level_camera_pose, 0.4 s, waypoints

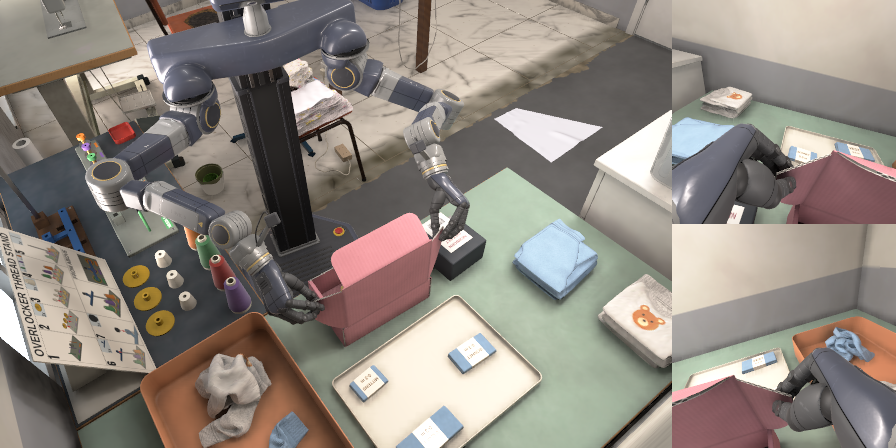R -111 883 543, 74 68 0, 3 -3 -100, 0, tips 15 39 124, 21 51 126, 4 53 124, -13 53 122, -28 49 110. L 166 883 715, -33 67 -66, -88 3 47, 0, tips 15 -38 124, 21 -51 126, 3 -52 125, -13 -51 122, -27 -49 109. Base. Camera 1077, -6 76 65, 100 8 0
R472721386574568500503497400000t500500500i500500500m500500500r500500500l500500500 L542721429467567434412503547000t500500500i500500500m500500500r500500500l500500500 B500500500

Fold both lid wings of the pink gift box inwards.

R474722393575562476477491403000t502514495i499489496m499499500r501496499 L534721430488561422403509522000t501486495i499509497m501504498r501503499
